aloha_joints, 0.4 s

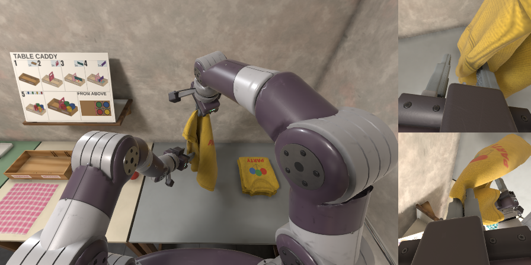R joints -26 11 1 87 -9 51 93, 506 -4 1302, 49 10 -87, -77 -42 -48, 7. L joints -9 2 60 96 152 37 -168, 521 54 1056, 75 -40 -53, -48 -88 -1, 43. Torso joints 784. Base. Camera 24 1 1664, 72 0 -69, 0 -100 0
[-0.152, 0.030, 1.039, 1.681, 2.653, 0.654, -2.938, 0.46, -0.452, 0.199, 0.024, 1.526, -0.165, 0.889, 1.631, 0.07, 0.784, 0.000, 0.000, 0.000]

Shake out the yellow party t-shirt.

[-0.152, 0.041, 1.030, 1.668, 2.645, 0.644, -2.928, 0.23, -0.452, 0.199, 0.024, 1.526, -0.165, 0.889, 1.632, 0.05, 0.784, 0.000, 0.000, 0.000]
